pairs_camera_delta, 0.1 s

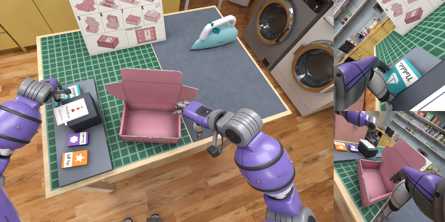R 71 45 604, -12 38 92, -66 -72 20, 96, tips 15 -12 123, 21 106 124, 4 106 125, -13 107 121. L -460 -59 753, -15 47 87, 39 84 -38, 73, tips 15 -6 125, 24 -94 126, 6 -94 125, -10 -40 61. Base. Camera 719, 6 -44 -90

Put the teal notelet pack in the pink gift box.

R: position x=+0 y=+0 z=+0 thumb thumb_x=+0 thumb_y=+0 thumb_z=+0 index index_x=+0 index_y=+0 index_z=+0 middle middle_x=+0 middle_y=+0 middle_z=+0 ring ring_x=+0 ring_y=-1 ring_z=+0 | L: position x=+2 y=-11 z=-23 rotation rx=+0.1 ry=+0.0 rz=+0.0 grip=-15 thumb thumb_x=+1 thumb_y=-30 thumb_z=-4 index index_x=-1 index_y=+14 index_z=+1 middle middle_x=+0 middle_y=+16 middle_z=-2 ring ring_x=+0 ring_y=+0 ring_z=-3 | base forward=+0 left=+0 turn_left=+0.0
